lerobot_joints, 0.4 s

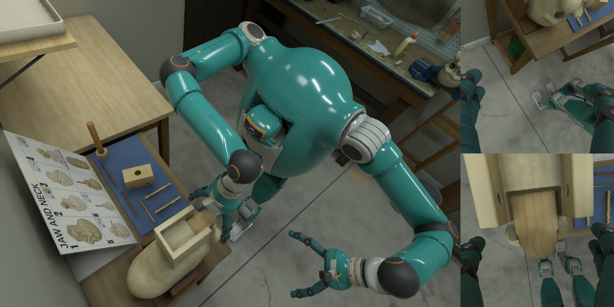R joints 106 15 -75 83 -98 90 3, 436 122 981, 22 -3 -98, -6 -100 2, 126, tips 0 -74 146, 12 72 147, -12 73 147. L joints -12 68 32 123 -76 81 -99, 317 361 966, 26 -53 -80, -54 -77 33, 126, tips 0 75 145, 12 -74 147, -12 -74 147. Torso joints 474. Base. Camera 639 260 1620, -49 -34 -80, -75 63 20
{"right_j1.pos": 106.2, "right_j2.pos": 15.0, "right_j3.pos": -74.9, "right_j4.pos": 82.7, "right_j5.pos": -97.9, "right_j6.pos": 90.3, "right_j7.pos": 2.7, "right_grip.pos": 100, "right_thumb_x.pos": 0.0, "right_thumb_y.pos": -74.0, "right_thumb_z.pos": 145.5, "right_index_x.pos": 11.5, "right_index_y.pos": 72.3, "right_index_z.pos": 146.8, "right_middle_x.pos": -11.5, "right_middle_y.pos": 72.7, "right_middle_z.pos": 147.0, "left_j1.pos": -11.8, "left_j2.pos": 68.2, "left_j3.pos": 32.1, "left_j4.pos": 123.4, "left_j5.pos": -76.3, "left_j6.pos": 81.2, "left_j7.pos": -99.2, "left_grip.pos": 100, "left_thumb_x.pos": 0.0, "left_thumb_y.pos": 75.1, "left_thumb_z.pos": 145.4, "left_index_x.pos": 11.5, "left_index_y.pos": -74.1, "left_index_z.pos": 146.5, "left_middle_x.pos": -11.5, "left_middle_y.pos": -74.1, "left_middle_z.pos": 146.5, "t1.pos": 474.2, "forward.pos": 0.0, "left.pos": 0.0, "turn_left.pos": 0.0}

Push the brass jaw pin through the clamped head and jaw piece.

{"right_j1.pos": 107.7, "right_j2.pos": 18.3, "right_j3.pos": -72.2, "right_j4.pos": 87.5, "right_j5.pos": -95.0, "right_j6.pos": 93.2, "right_j7.pos": 11.0, "right_grip.pos": 76, "right_thumb_x.pos": 0.0, "right_thumb_y.pos": -57.1, "right_thumb_z.pos": 144.8, "right_index_x.pos": 11.5, "right_index_y.pos": 52.7, "right_index_z.pos": 146.2, "right_middle_x.pos": -11.5, "right_middle_y.pos": 53.4, "right_middle_z.pos": 146.2, "left_j1.pos": -11.8, "left_j2.pos": 68.2, "left_j3.pos": 32.1, "left_j4.pos": 123.5, "left_j5.pos": -76.3, "left_j6.pos": 81.1, "left_j7.pos": -99.1, "left_grip.pos": 100, "left_thumb_x.pos": 0.0, "left_thumb_y.pos": 75.2, "left_thumb_z.pos": 145.4, "left_index_x.pos": 11.5, "left_index_y.pos": -74.1, "left_index_z.pos": 146.5, "left_middle_x.pos": -11.5, "left_middle_y.pos": -74.1, "left_middle_z.pos": 146.5, "t1.pos": 474.3, "forward.pos": -0.1, "left.pos": -0.2, "turn_left.pos": 0.0}
